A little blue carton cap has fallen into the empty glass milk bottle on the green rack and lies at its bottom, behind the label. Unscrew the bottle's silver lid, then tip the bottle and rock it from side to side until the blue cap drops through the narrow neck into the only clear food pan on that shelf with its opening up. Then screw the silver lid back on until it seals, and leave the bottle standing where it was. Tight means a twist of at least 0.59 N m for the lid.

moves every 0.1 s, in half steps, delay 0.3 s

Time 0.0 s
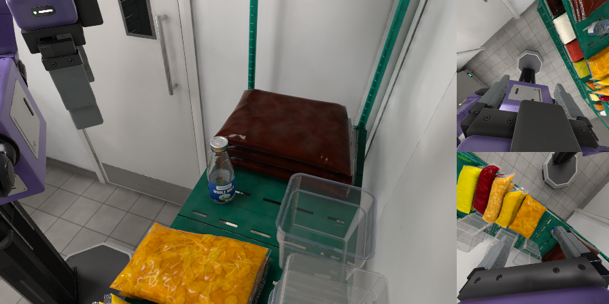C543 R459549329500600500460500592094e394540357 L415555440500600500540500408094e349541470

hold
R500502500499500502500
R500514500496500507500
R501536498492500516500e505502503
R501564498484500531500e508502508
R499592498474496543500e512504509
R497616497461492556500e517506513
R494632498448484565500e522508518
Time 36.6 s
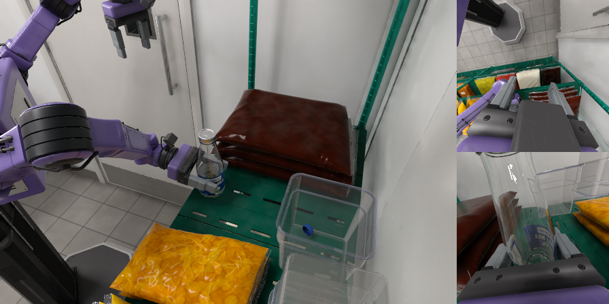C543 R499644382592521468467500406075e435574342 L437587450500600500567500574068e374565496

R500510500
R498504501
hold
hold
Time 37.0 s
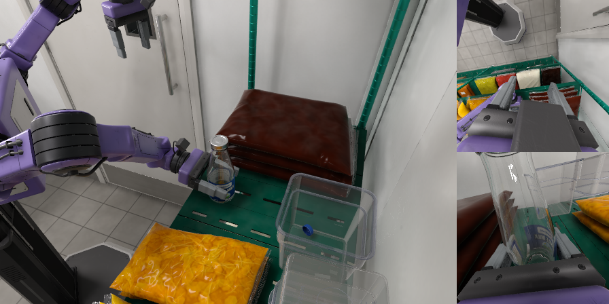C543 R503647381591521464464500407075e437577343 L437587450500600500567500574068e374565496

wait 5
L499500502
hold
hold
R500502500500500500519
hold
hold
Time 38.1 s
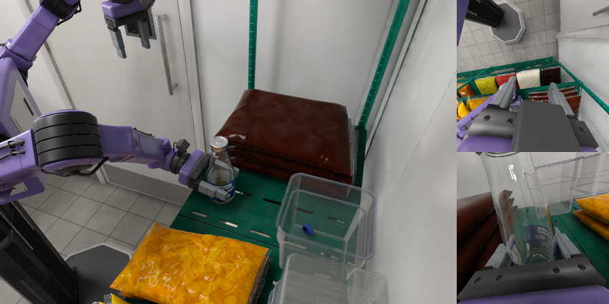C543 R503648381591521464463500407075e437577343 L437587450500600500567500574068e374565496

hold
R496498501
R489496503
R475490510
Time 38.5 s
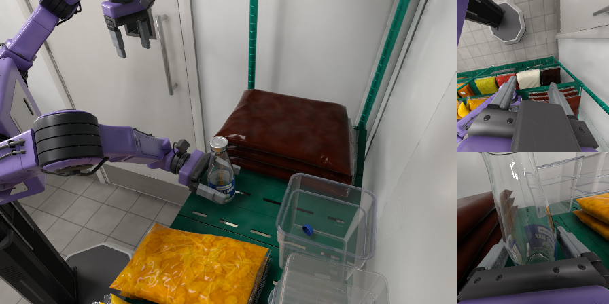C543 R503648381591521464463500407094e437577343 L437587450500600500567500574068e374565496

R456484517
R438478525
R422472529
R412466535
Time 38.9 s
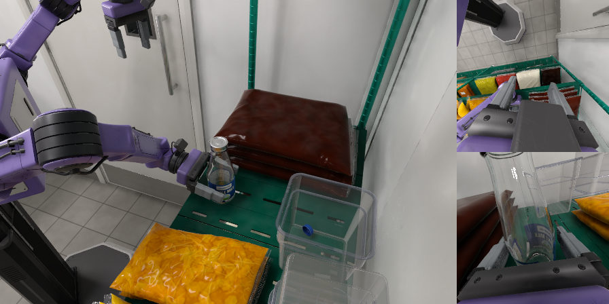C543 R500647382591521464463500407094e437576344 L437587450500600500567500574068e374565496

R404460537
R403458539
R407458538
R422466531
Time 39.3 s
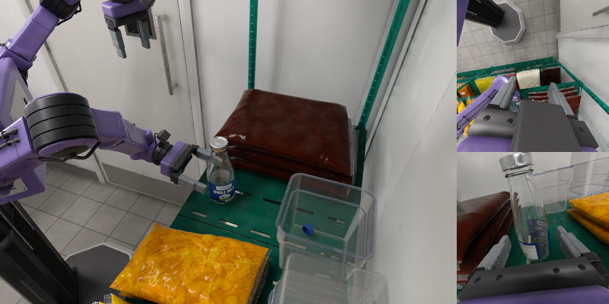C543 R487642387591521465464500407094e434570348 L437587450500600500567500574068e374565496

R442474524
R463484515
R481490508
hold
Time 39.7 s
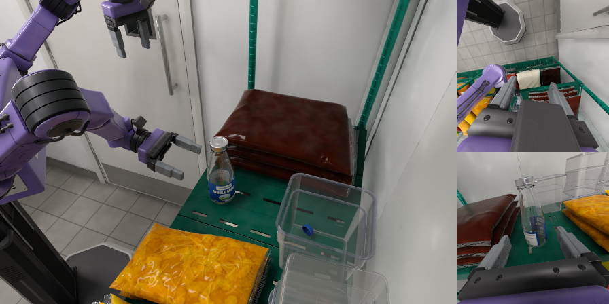C543 R474637392591521465464500407094e430564354 L437587450500600500567500574068e374565496

hold
hold
hold
hold
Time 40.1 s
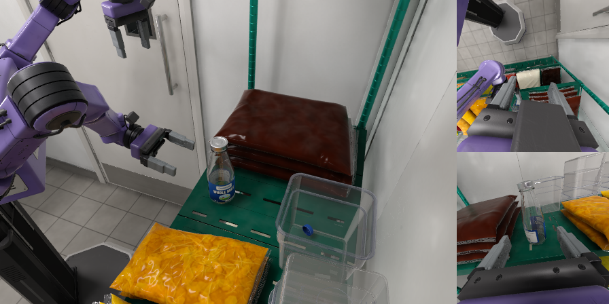C543 R472635393591521464463500407094e429563355 L437587450500600500567500574068e374565496

hold
R501500502
hold
hold
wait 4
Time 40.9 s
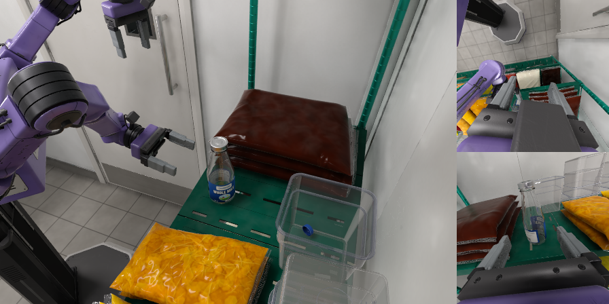C543 R472635393591521464463500407094e430563355 L437587450500600500567500574068e374565496

hold
hold
hold
hold
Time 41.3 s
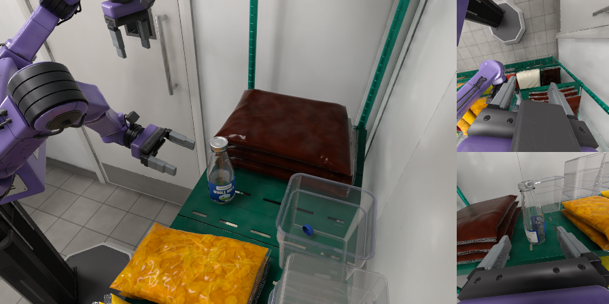C543 R472635393591521464463500407094e430563355 L437587450500600500567500574068e374565496

hold
hold
hold
hold
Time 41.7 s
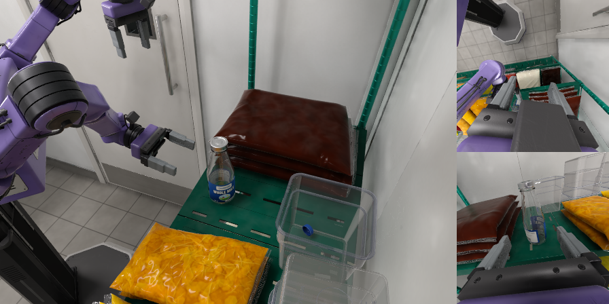C543 R472635393591521464463500407094e430563355 L437587450500600500567500574068e374565496

done
